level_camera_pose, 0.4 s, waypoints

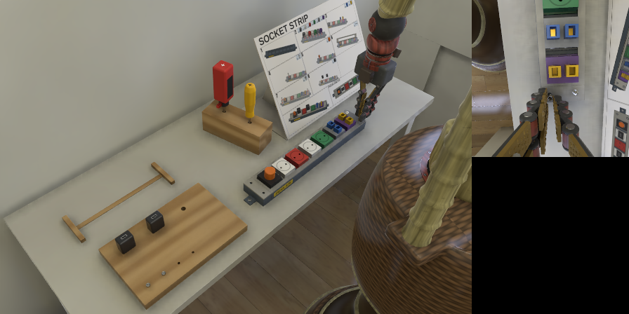R 364 818 972, 0 100 1, -68 -1 73, 8. Base. Camera 879, 0 72 69, 100 0 0
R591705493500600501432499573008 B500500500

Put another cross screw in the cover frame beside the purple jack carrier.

R591704493503600497432504573000 B500501500
